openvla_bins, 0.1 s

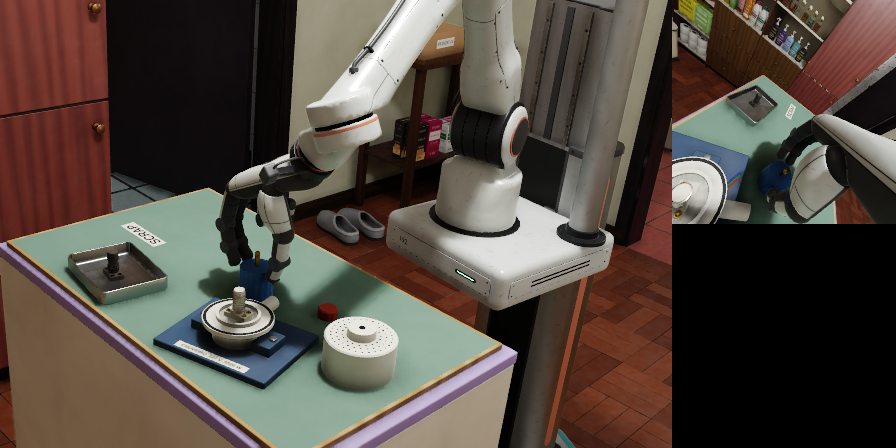R -119 56 1306, -8 90 42, -70 -35 62, 53, tips 22 30 176, 33 105 178, 9 105 177, -14 57 92, -30 56 83. Base. Camera 671, 8 -91 -42

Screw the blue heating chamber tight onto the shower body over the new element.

127 130 129 128 128 128 107 128 128 128 128 128 128 128 128 128 128 128 128 128 128 128 128 128 128
